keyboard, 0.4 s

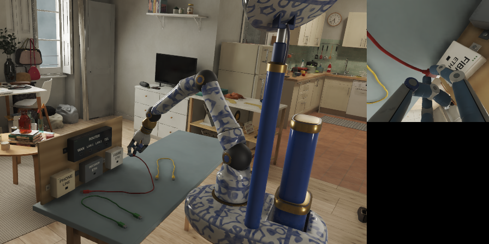R -205 606 1468, -37 91 18, -82 -41 41, 20, tips 0 28 102, 12 5 148, -12 5 147. Base. Camera 710, 2 27 96, 100 -8 0

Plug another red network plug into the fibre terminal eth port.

> a6 f9 s4 q1 j1 x15
